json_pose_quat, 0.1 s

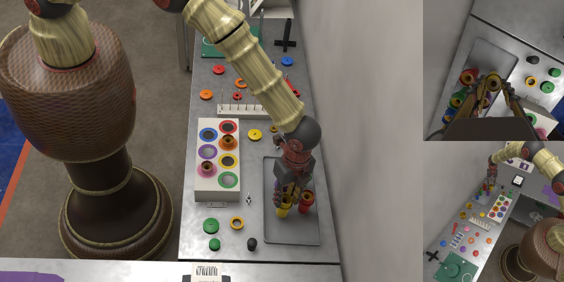R 666 -377 99, 0 0 -100, -89 -46 0, 36. Camera 474 -974 1093, -1 62 -78, 100 1 0
{"arm": {"position": [0.666, -0.377, 0.099], "rotation": [0.000, 0.853, -0.521, -0.001], "gripper": 0.036}}

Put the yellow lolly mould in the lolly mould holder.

{"arm": {"position": [0.664, -0.374, 0.136], "rotation": [0.000, 0.853, -0.521, -0.002], "gripper": 0.033}}
